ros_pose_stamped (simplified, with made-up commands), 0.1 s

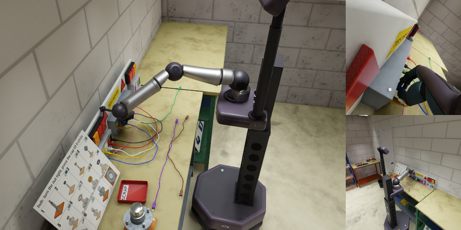R 665 197 922, 10 -10 -99, 5 -99 10, 8, tips 15 35 124, 24 57 125, 6 58 125, -10 43 56, -22 42 51. Base. Camera 63 1468 2070, 19 -76 -62, -97 -24 0
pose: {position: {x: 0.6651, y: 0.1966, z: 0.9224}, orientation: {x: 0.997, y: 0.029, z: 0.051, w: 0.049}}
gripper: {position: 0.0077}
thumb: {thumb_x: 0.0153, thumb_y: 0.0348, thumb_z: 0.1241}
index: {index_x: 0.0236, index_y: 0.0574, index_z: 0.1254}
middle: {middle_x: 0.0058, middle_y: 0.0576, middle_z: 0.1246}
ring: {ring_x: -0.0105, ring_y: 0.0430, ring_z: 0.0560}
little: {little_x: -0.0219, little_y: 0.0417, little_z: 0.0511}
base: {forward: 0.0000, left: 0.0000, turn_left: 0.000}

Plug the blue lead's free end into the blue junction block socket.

pose: {position: {x: 0.6677, y: 0.1967, z: 0.9225}, orientation: {x: 0.997, y: 0.030, z: 0.051, w: 0.050}}
gripper: {position: 0.0000}
thumb: {thumb_x: 0.0174, thumb_y: 0.0518, thumb_z: 0.1181}
index: {index_x: 0.0220, index_y: 0.0480, index_z: 0.1219}
middle: {middle_x: 0.0055, middle_y: 0.0501, middle_z: 0.1214}
ring: {ring_x: -0.0107, ring_y: 0.0433, ring_z: 0.0558}
little: {little_x: -0.0215, little_y: 0.0414, little_z: 0.0513}
base: {forward: -0.0001, left: 0.0000, turn_left: 0.000}
